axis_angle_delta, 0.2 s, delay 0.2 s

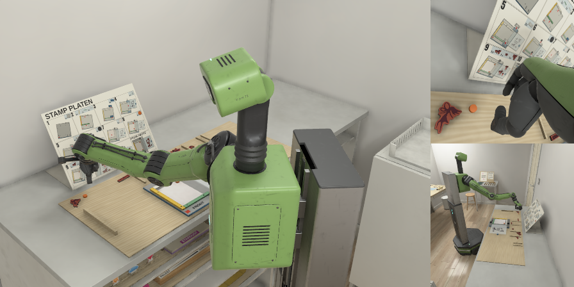R 510 -653 77, -7 -3 -100, 18 -98 2, 11, tips 18 28 106, 18 66 108, 6 44 74, -10 40 66. Base. Camera 202 874 1067, -8 -87 -49, -100 8 2

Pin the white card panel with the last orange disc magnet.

position: 0.0 0.0 -2.4; thumb: 0.0 0.0 0.0; index: 0.0 0.0 0.0; middle: 0.0 0.0 0.0; ring: 0.0 0.0 0.0
base: 0.0 0.0 0.0
